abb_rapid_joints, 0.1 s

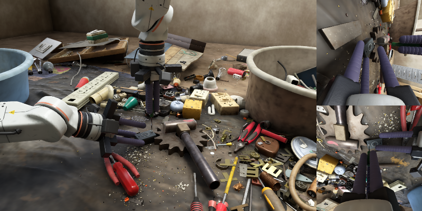R joints 107 2 25 62 -16 -60 -46, 730 -103 105, 1 0 -100, -100 1 -1, 10. L joints 32 21 119 86 -164 -30 -49, 697 -77 32, 71 -55 -44, 35 -27 90, 40. Torso joints 31. Camera 186 -320 388, 85 31 -42, 35 -94 2
T_ROB_R: MoveAbsJ [107.3,1.6,25.1,61.8,-15.8,-59.8,-46.1], vmax, fine, tool0;
T_ROB_R: g_MoveTo 10.1;
T_ROB_L: MoveAbsJ [31.6,21.4,119.3,85.9,-164.2,-29.7,-49.3], vmax, fine, tool0;
T_ROB_L: g_MoveTo 40.1;
Set_torso [30.6];

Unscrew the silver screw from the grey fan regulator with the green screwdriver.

T_ROB_R: MoveAbsJ [105.5,3.8,29.9,60.9,-21.1,-62.8,-66.4], vmax, fine, tool0;
T_ROB_R: g_MoveTo 1.2;
T_ROB_L: MoveAbsJ [31.8,21.2,119.0,85.3,-164.1,-29.6,-49.5], vmax, fine, tool0;
T_ROB_L: g_MoveTo 28.3;
